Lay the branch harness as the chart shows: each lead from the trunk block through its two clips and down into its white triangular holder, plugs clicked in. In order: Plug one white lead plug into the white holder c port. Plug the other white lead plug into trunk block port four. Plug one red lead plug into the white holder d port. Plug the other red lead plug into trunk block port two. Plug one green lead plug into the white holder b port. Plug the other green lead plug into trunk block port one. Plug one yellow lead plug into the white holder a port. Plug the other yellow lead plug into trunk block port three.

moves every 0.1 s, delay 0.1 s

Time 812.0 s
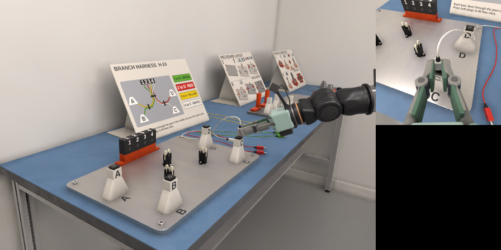C517 R545567462412541523526500597010e619538445

R500500501
R500499501
R500499500500500499500
hold
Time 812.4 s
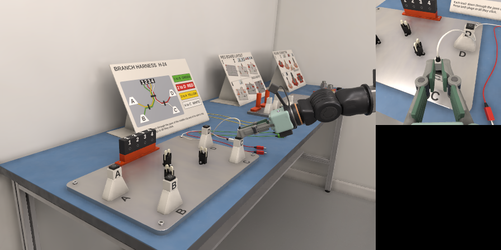C517 R545567462413543523526500597010e619537445

hold
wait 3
R501499501500500500512
hold
hold
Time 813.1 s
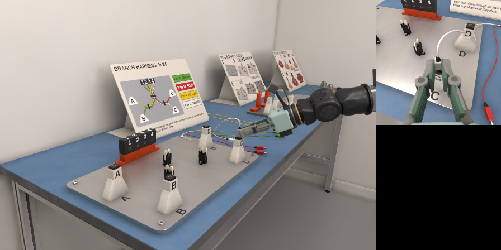C517 R545567462413543523526500597010e619537445

hold
hold
hold
R504497499
R511491497
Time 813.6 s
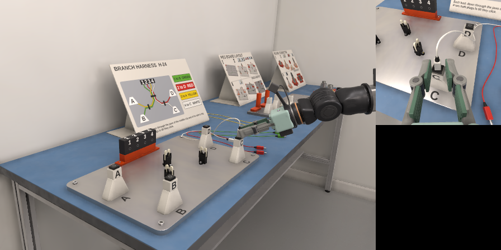C517 R545566462413543523526500597022e619537445

R515487502497502496500
R515488512491504489500
R508494526484508479500
R499501539478511470500
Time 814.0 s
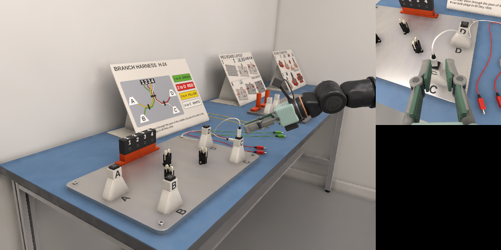C517 R549563465418552523530504595022e620530448

R492505548475513464503
R489507553475514460500
R488506556476513457500
R488504557477510455500
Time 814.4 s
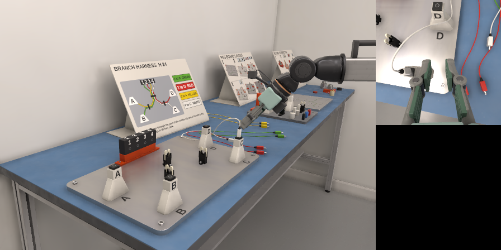C517 R547565481449584515547513588025e600516465

R488502558478507454500
R488500559478504453500
R488500559478501453500
R487500558478500454500
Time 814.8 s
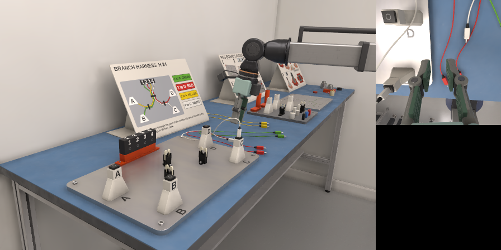C517 R543566498495600494557508582025e569510493

R489507551481499460500
R491519539486499469500
R495529525491499480500
R497532513
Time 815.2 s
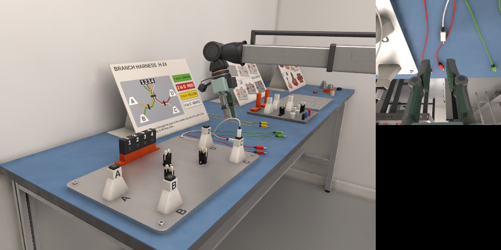C517 R540570512531592476558501582025e545517515

R499525506498500495500
R500515502
hold
hold
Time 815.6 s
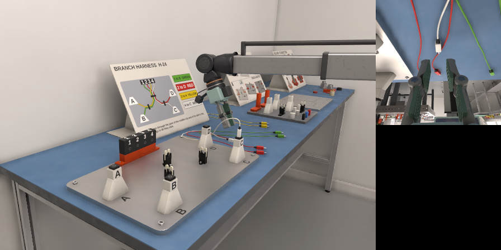C517 R540576513535590475558500582025e542523517

hold
hold
R501506499
R503512498
R505522497
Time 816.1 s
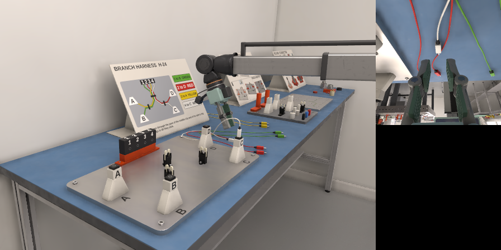C517 R540578513535590475558500582025e542525517

R506528496
R505528497
R503523498
R501514499
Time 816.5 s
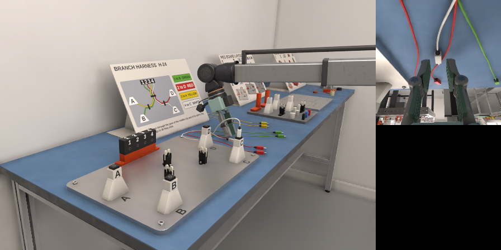C517 R541585512536590475558500582025e544531516

hold
hold
R500501500
R500501500500500500475
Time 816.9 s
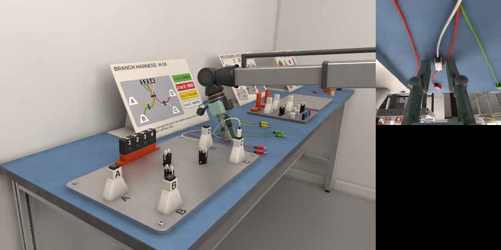C517 R542588512535590475558500582025e544534516

hold
R500500500
hold
hold
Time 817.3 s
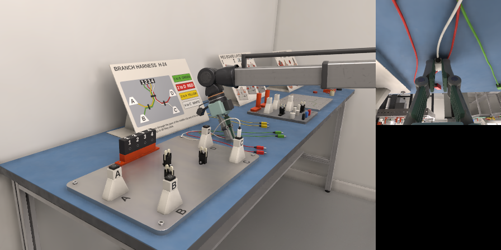C517 R542588512535590475558500582010e544534516

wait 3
R500491500
R500481500501500501500
R500469498504503505500
R499462495509508511500
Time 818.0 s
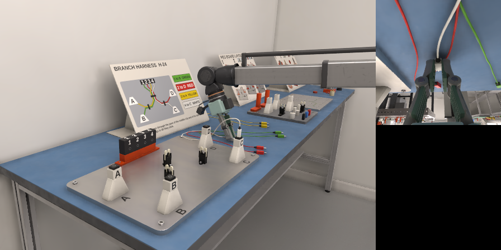C517 R541586512535590475558500582010e544532516

R498461491515515520500
R498464487519521528500
R498467485521526535500
R497469484520528539500
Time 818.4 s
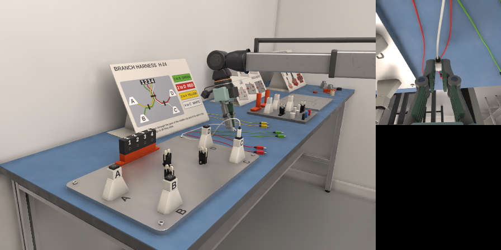C517 R541573509512598486570501572010e560515505

R497469483517529540500
R496470482513529540500
R494472479505529535500
R491475475497529529500
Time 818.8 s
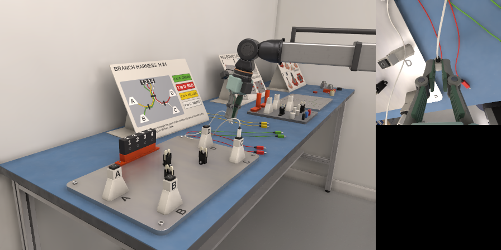C517 R540564504470595507584523549010e582510489

R487480469486529520500
R484485464477530510500
R481490460469530501500
R479493456464530493500
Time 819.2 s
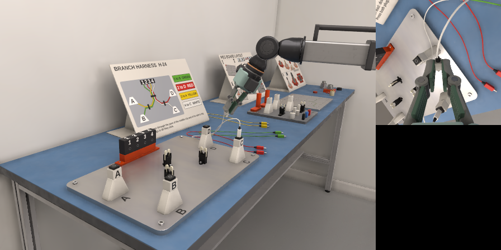C517 R537558496453588509587544521010e587508482

R477494455461531487500
R477494454461531483500
R477496454463530480500
R476500452467527480500
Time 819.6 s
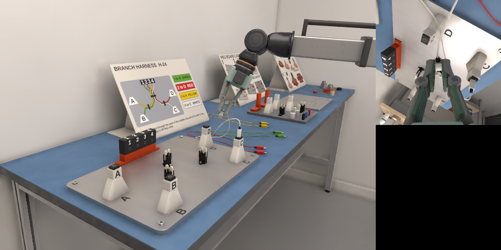C517 R529556481463592484590531469010e572504482

R472511450474521483500
R468522448482515487500
R466532448490508492500
R466537449495503496500
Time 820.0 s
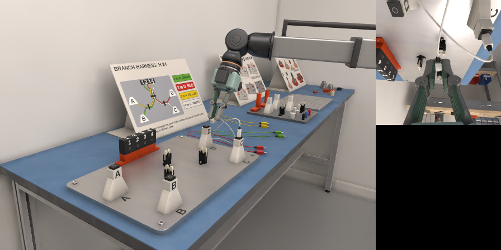C517 R522558467473591468584505445010e561507479

R472534458498499499500
R478527468
R488522482500498500500
R495519494
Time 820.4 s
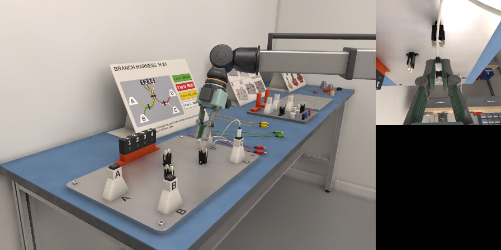C517 R512569453476590464583500444010e550517468

R501521501
R503522504
R502517503
R501510501
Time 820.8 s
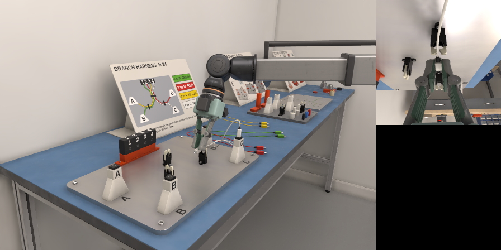C517 R511575451476590464583500445010e549522467

R497504497500501500500
R494501492
R492500488500502500500
R491499487500502500500
